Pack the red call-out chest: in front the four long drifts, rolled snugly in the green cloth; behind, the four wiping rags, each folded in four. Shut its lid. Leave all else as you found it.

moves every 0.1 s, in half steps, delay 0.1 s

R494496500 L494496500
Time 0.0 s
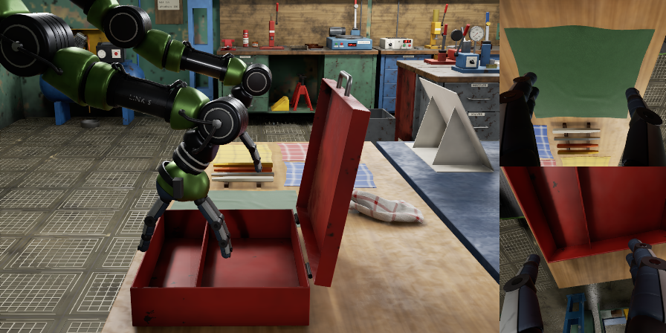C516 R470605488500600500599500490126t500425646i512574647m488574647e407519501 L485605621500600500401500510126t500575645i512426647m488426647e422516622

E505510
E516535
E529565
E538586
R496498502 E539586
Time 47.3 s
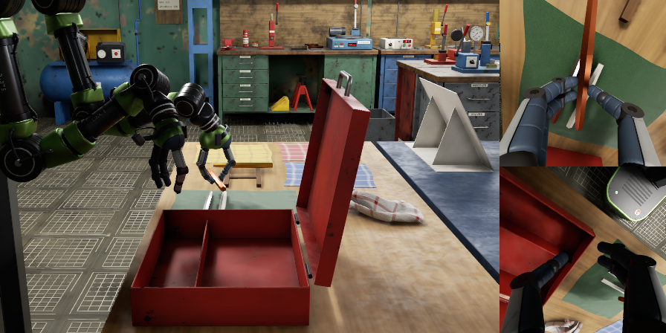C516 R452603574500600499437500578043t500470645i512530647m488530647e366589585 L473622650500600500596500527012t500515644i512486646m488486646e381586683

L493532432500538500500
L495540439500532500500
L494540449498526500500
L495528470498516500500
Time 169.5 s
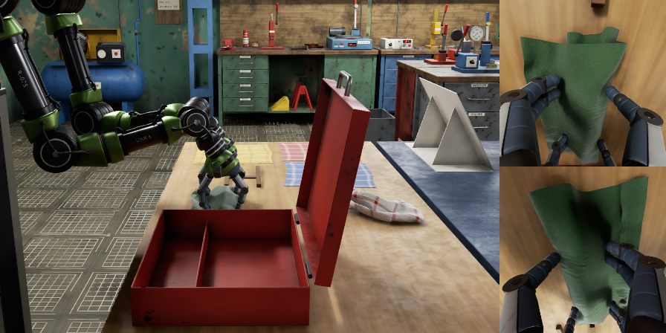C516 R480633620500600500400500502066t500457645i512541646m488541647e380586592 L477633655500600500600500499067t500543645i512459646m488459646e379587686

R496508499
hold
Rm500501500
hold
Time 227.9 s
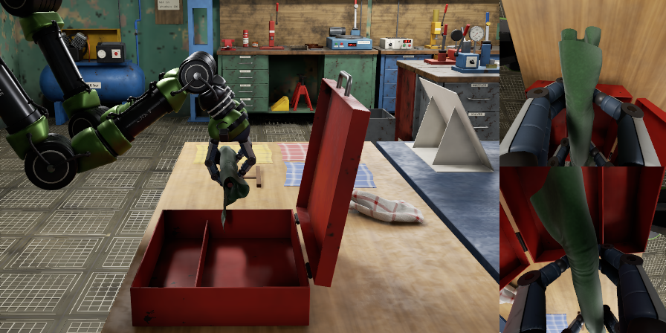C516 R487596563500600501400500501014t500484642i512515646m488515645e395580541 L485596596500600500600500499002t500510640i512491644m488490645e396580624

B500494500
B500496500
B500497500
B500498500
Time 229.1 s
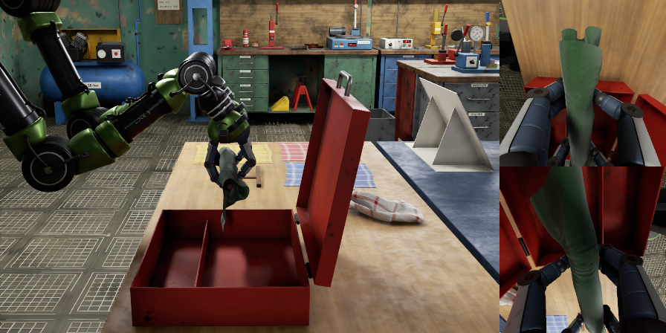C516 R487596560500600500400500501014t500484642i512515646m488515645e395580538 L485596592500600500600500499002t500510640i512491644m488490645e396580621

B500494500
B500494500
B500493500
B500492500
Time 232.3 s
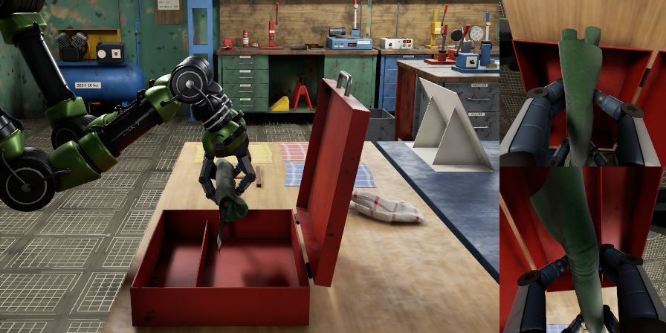C516 R486596531500600501400500501014t500484642i512515646m488515645e395580510 L485596564500600500600500499002t500510640i512491644m488490645e396580593

hold
B500498500
B500497500
B500496500
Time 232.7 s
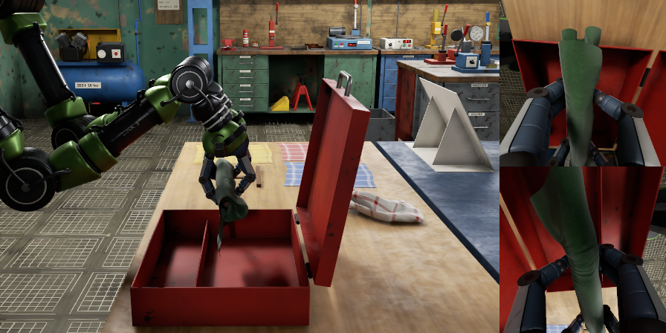C516 R486596531500600500400500501014t500484642i512515646m488515645e395580509 L485596564500600500600500499002t500510640i512491644m488490645e395580592

B500495500
B500494500
B500493500
B500492500
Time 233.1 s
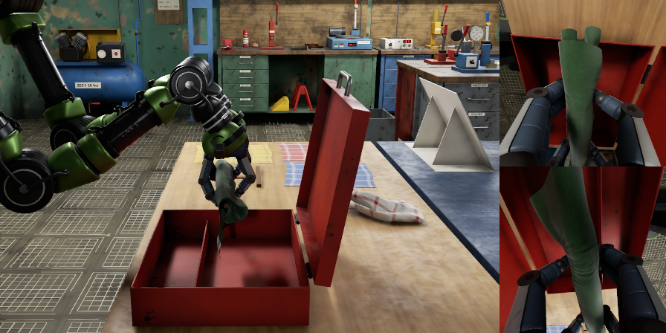C516 R486596529500600500400500501014t500484642i512515646m488515645e395580507 L485596562500600500600500499002t500510640i512491644m488490645e395580590

B500490500
B500490500
B500489500
B500489500
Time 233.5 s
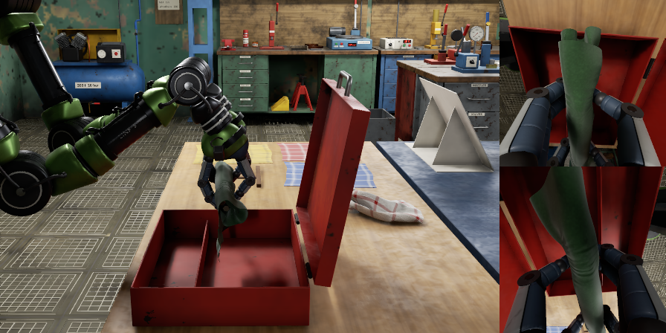C516 R486596525500600500400500501014t500484642i512515646m488515645e395580503 L485596558500600500600500499002t500510640i512491644m488490645e395580586

B500489500
B500490500
B500490500
B500490500
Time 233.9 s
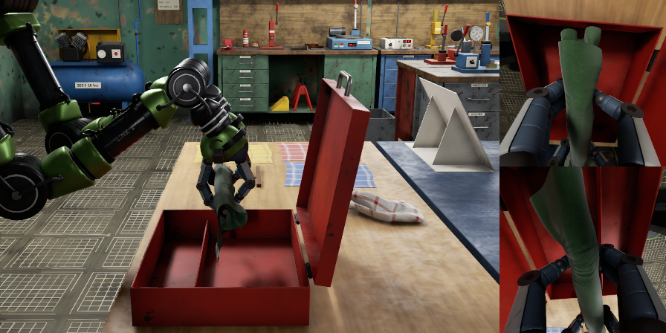C516 R486596520500600501400500501014t500484642i512515646m488515645e395580499 L485596553500600500600500499002t500510640i512491644m488490645e395580582

B500490500
B500491500
B500491500
B500493500
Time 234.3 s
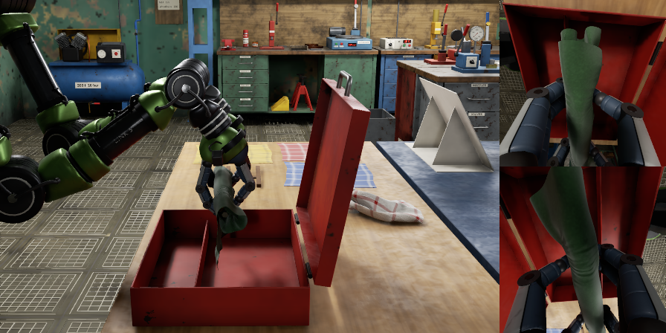C516 R486596516500600501400500501014t500484642i512515646m488515645e395580495 L485596549500600500600500499002t500510640i512491644m488490645e395580578

B500494500
B500495500
hold
B500498500
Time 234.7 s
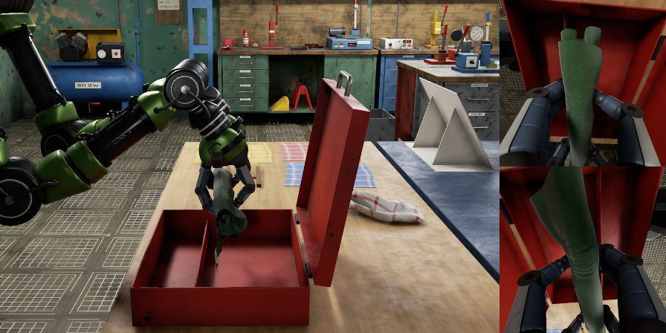C516 R486596514500600501400500501014t500484642i512515646m488515645e395580492 L485596547500600500600500499002t500510640i512491644m488490645e395580575

hold
hold
hold
R498500501 L498502501
R496508501 L497508503
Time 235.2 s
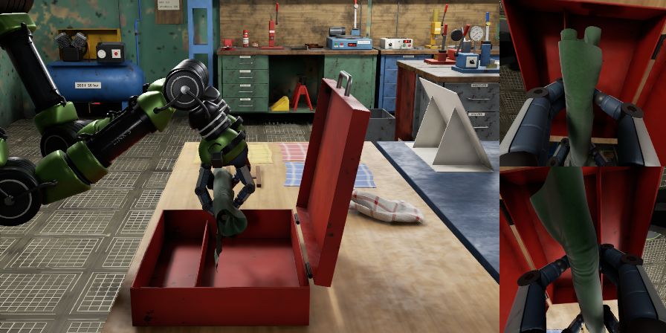C516 R486596513500600500400500501014t500484642i512515646m488515645e395580492 L485596546500600500600500499002t500510640i512491644m488490645e395580575

R495518503 L495520503
R493526504 L495526505
R493532504 L493532504
R491534504 L493534504
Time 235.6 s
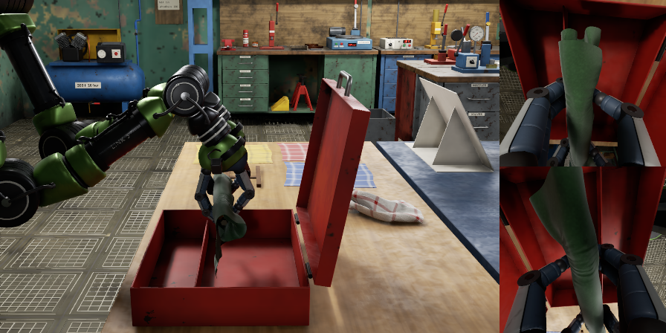C516 R486600514500600500400500501014t500484642i512515646m488515645e393581492 L484600547500600500600500498002t500510640i512491644m488490645e394581575

R489532503 L491534504
R487532503 L491532504
R487532503 L487532501
R485532500 L485532500
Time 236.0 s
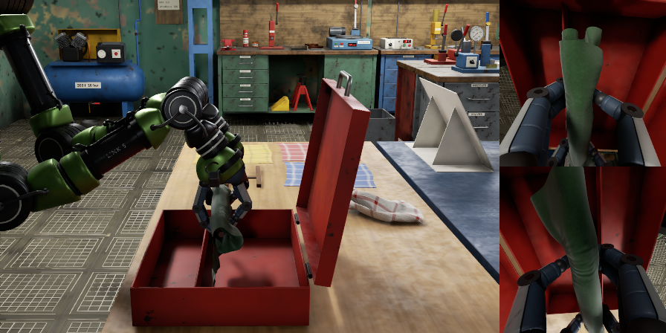C516 R484606515500600500400500501014t500483642i512515646m488514645e390582491 L483606547500600500600500498002t500510640i512491644m488490645e391582577

R484530500i500475488 L484532500
R482530499 L482530499
R477528500 L478528498
R475526500 L475526500
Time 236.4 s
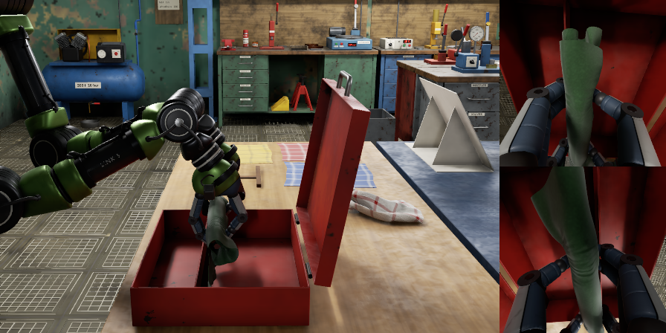C516 R482612515499600500400499501014t500483642i512515646m488514645e387584490 L481612547500600500600500498002t500510640i512491644m488490645e388584578

R471524499 L471524499
R469522500 L469522500
R469520500 L467520500
R467518500498500500500 L467520500
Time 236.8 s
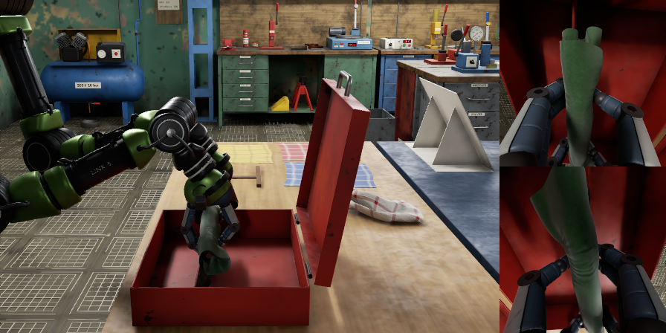C516 R478616514500600500400500501014t500483642i512515646m488514645e382585489 L477616547500600500600500498002t500510640i512491644m488490645e383585579

R467518500 L467520500
R465518499 L467520500
R467518500 L465518499
R465518499500500498500 L465518499
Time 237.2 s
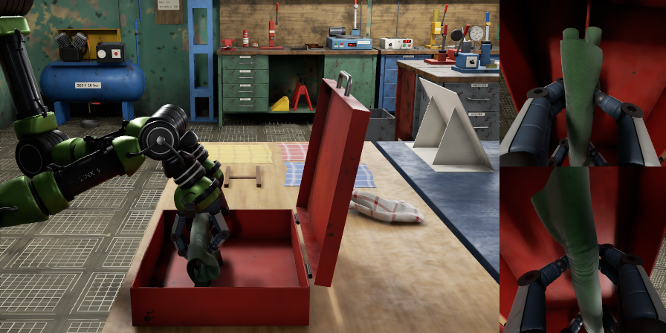C516 R473620514500600500400500501014t500483642i512515646m488514645e377587488 L472620547500600500600500498002t500510640i512491644m488490645e378587581

R467518500499500496500 L465518499499500496500
R467518500500500494500 L467520500
R467518500500500494500 L467520500500500494500
R467520500500500494500 L467520500500500494500
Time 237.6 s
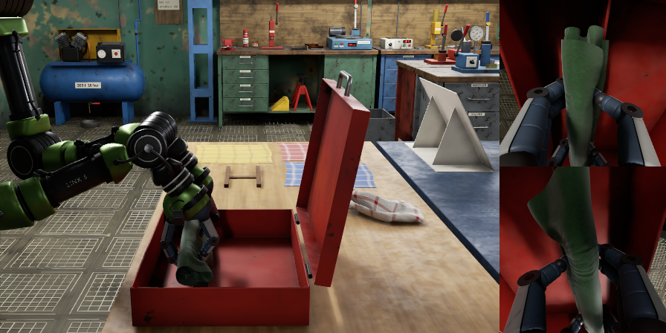C516 R468623514502600500400502501014t500484642i512515646m488514645e371588486 L467624547502600500600498499002t500510640i512491644m488490645e373588583

R471518501500500494500 L471516499500500494500
R477512500 L477512500m500522489
hold
R492500500 L492500500500500498500
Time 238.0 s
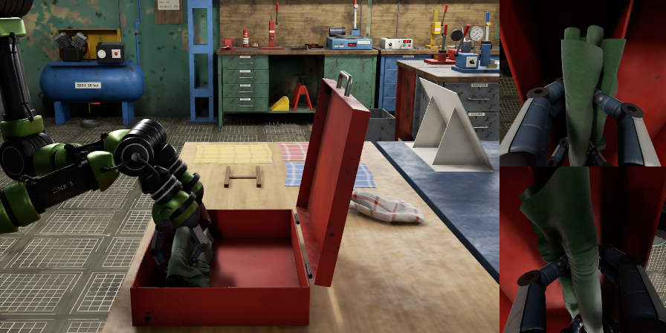C516 R464627514504600500400504501014t500483642i512515646m488514645e365589484 L463627547505600500600495499002t500510640i512491644m488490645e367589585

R496498501500500498500
hold
hold
hold
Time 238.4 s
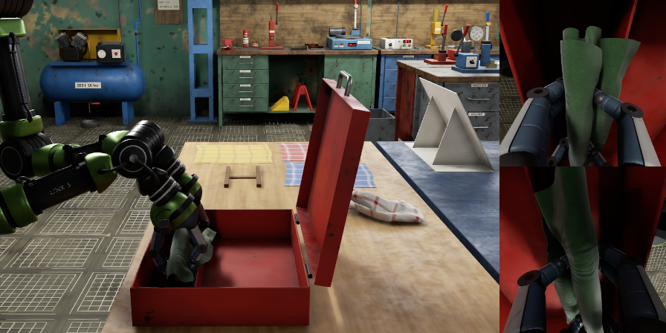C516 R463628514505600500400505501014t500483642i512515646m488514645e364589483 L463627547505600500600495498002t500510640i512491644m488490645e366589585

hold
hold
hold
hold
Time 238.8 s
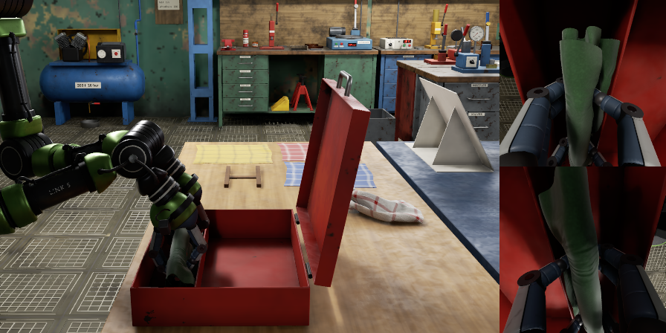C516 R463628514505600500400505501014t500483642i512515646m488514645e364589483 L463627547505600500600495498002t500510640i512491644m488490645e366589585

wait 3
R498496500 L496498499
R498498500 L496500499
R496502501 L496502501
R494504500 L494504500
R494506500 L494506500
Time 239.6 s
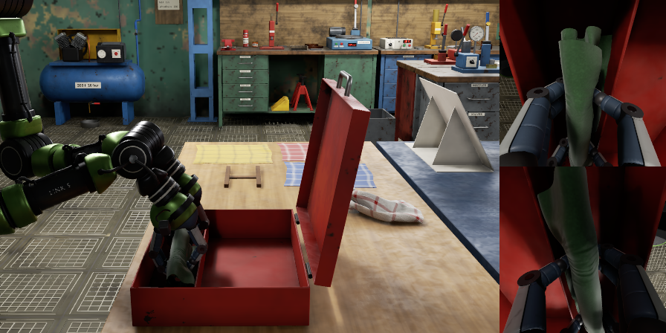C516 R463628514505600500400505501014t500483642i512515646m488514645e364589483 L463628547505600500600495498002t500510640i512491644m488490645e366589585

R494506500 L494506500
R494504500 L494506500
hold
R496498501
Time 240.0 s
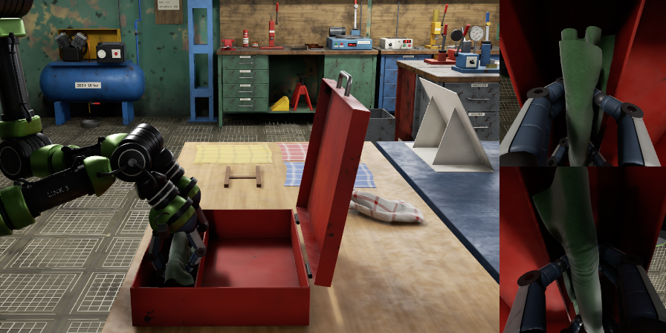C516 R463630514505600500400505501014t500483642i512515646m488514645e363590483 L462629547505600500600495498002t500510640i512491644m488490645e365589586

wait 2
R498496500
R498498500t500523490i500478490m500479491 L496500499t500481490i500518491m500519490
Rt500512497i500489496m500490496 Lt500493498i500506497m500508496
Rt500499502i500502500m500502500 Lt500507503i500492501m500493500
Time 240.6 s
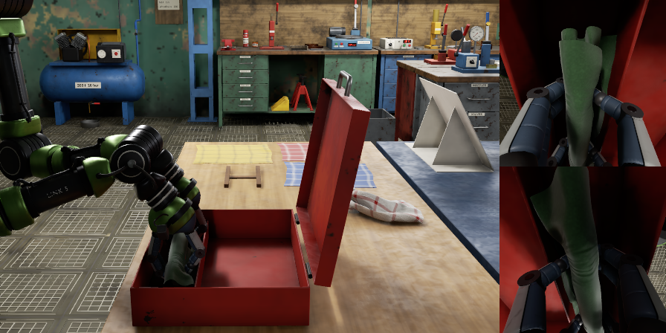C516 R462630514505600500400505501014t500483642i512515646m488514645e363590483 L462630547505600500600495498002t500510640i512491644m488490645e365589586

Rt500494503i500507501m500507501 Lt500512505i500487502m500488502
Ri500507500m500507501 Lt500514505i500486503m500487502
Rt500495502i500505500m500505501 Lt500511503i500489502m500491501
Rt500495502m500503500 Li500493501m500493500
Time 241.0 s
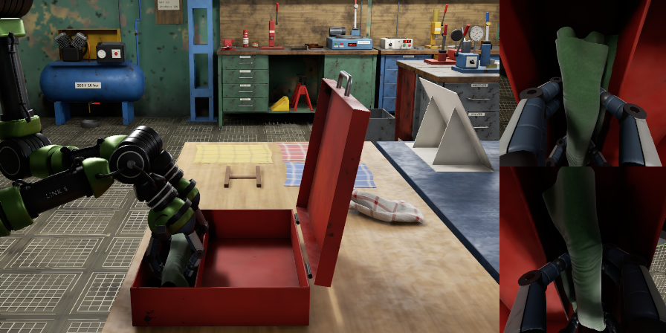C516 R462630514505600500400505501024t500480645i512521647m488521647e362590483 L462630547505600500600495499023t500521645i512481646m488481647e365589586

Lt500507501i500494500
Rt500494501 L498494501i500494500
R498494500t500493501m500501500 Lm500493500
R500492500t500492501 L498490501t500508501m500493499
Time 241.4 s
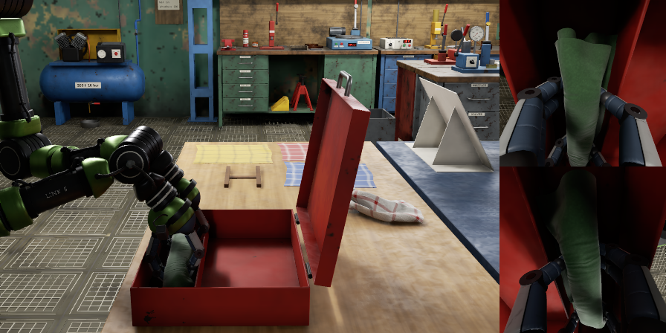C516 R462630514506600500400506501025t500480645i512522647m488523647e362590483 L462630547506600500600494499024t500521645i512479647m488479647e365589586

R500490500m500500499 Lt500509502i500494500
R500488500t500491501 L498486500
L498486500t500510502
R500490500t500492501 L498484500t500510502i500494500m500492500
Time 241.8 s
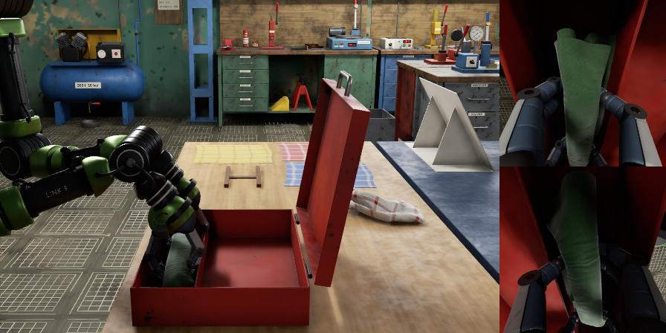C516 R462629514505600500400505501027t500478645i512522647m488523647e362590483 L462630547506600500600494499024t500521645i512479647m488480646e365589586

R502492500i500501499 Lt500510501
Rm500499499 L498490500m500492500
Rt500502499i500497499m500497499 Li500497500
Rt500511497i500493499m500493499 Lt500494498i500503499m500502499
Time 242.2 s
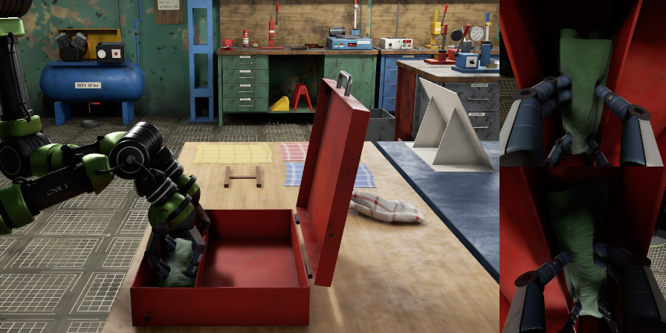C516 R463628514506600500400506501032t500474646i512523646m488523646e363589483 L462628547506600500600494499035t500527646i512474647m488476646e365589586

Rt500518494i500487497m500489497 Lt500482495i500512497m500510498
Rt500519493i500486496m500487496 Lt500472489i500520494m500519495
Rt500494502i500504501m500504501 Lt500473487i500521493m500521493
Rt500487505i500509503m500508503 Lt500485494i500513496m500514496
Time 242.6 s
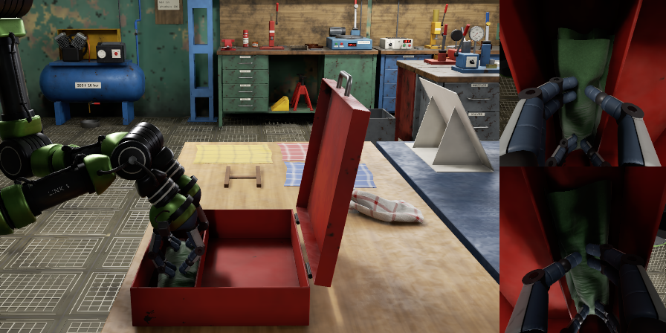C516 R463628514505600500400505501002t500492640i512511643m488512643e364589483 L462628547505600500600495499002t500506639i512488643m488488643e366589585

Ri500510503 Lt500499502i500503500m500504500
Lt500522510i500486506m500486506
R496498499 Lt500522509i500486505m500485505
hold
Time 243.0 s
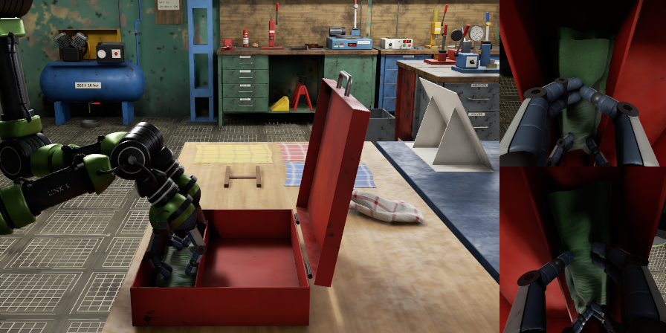C516 R463628514505600500400505501026t500478645i512521646m488521646e363589483 L462628547505600500600495498005t500510642i512487644m488488645e366589586

Li500494501
Lt500503500
hold
hold
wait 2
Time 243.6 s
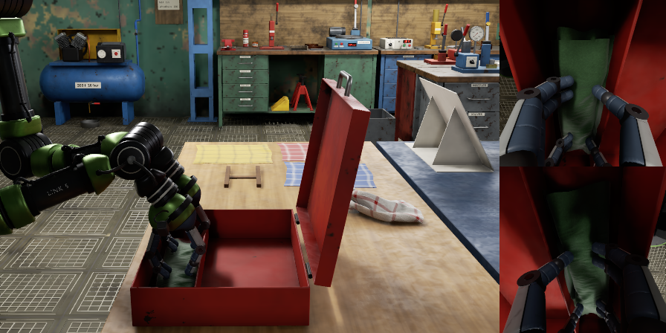C516 R463628514505600500400505501027t500477646i512522646m488521646e363589483 L462628547505600500600495499027t500523645i512478646m488479647e366589585

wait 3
R498496501t500497500i500503500m500504500 L498494501t500504500i500497500m500496500
R498492501t500488500i500512500m500512500 L498490501t500512500i500488500m500488500
R500486502500500502500t500480500i500520500m500520500 L500486502t500520500i500480500m500480500
R500482500t500473500i500525500m500525500 L500482500500500502500t500525500i500475500m500475500
R502480500t500461498i500533499m500531499 L500480500t500536499i500467499m500466499
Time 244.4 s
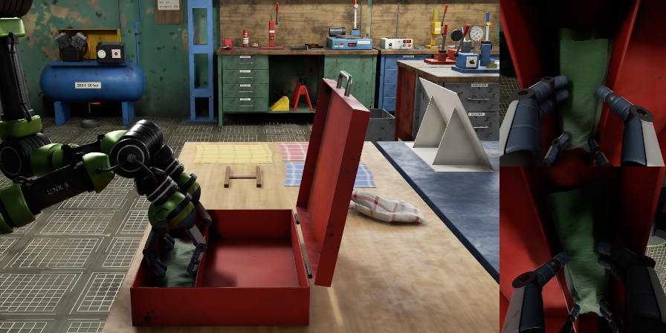C516 R462627514504600500400504501042t500472645i512531647m488531647e363589483 L462627547505600500600495498042t500529645i512469647m488470647e366589585

R502476500t500450496i500542497m500540497 L500476500500500502500t500550496i500455496m500456496
R502474500501500502500t500433489i500554491m500552492 L500474500500500502500t500563491i500447491m500448491
R502470499t500430487i500555487m500553488 L502472499500498502500t500566489i500446486m500446487
R503470495500498506500t500427483i500554480m500553482 L502470499501498504500t500569486i500448481m500446482
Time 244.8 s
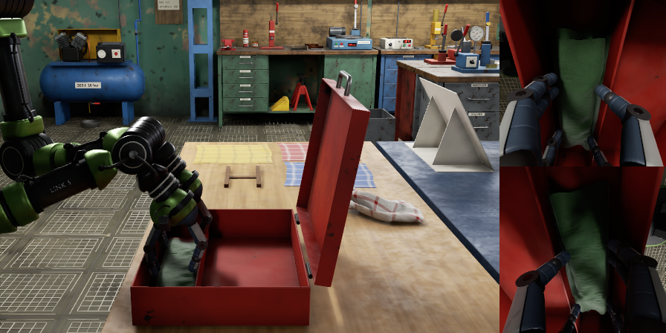C516 R463625514505600500400505501060t500473648i512550653m488550652e364590484 L463625547505600500600495498059t500528648i512450653m488453652e367589585

R506472493500496508500t500424478i500549476m500548478 L505474497500496508500t500573481i500451477m500448476
R511476490i500550473m500550475 L511476499t500575477i500451474m500449473
R515480489500496508500t500424474i500553470m500552472 L515480498499496510500i500450471m500448470
R517484490t500424474i500555467m500554469 L519486499i500448469m500446467
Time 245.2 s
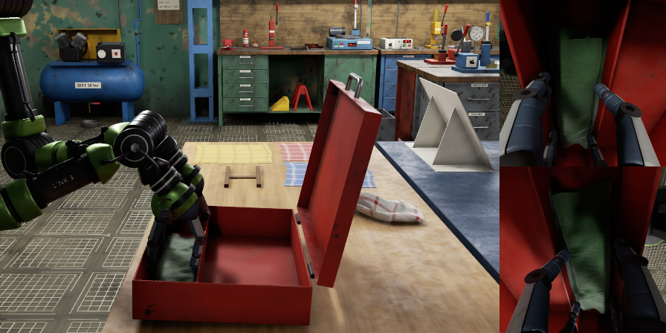C516 R464622514503600500400503500066t500472653i512556654m488556654e366589484 L464622547504600500600496499067t500526652i512443653m488443653e369589584

R519488490i500553468m500555466 L519490499i500446467m500446466
R518494492t500424475i500551469 L518494501
R518496492t500424475i500549470m500552467 L516496502t500579478
Ri500547471m500550468 Lt500581478m500452469
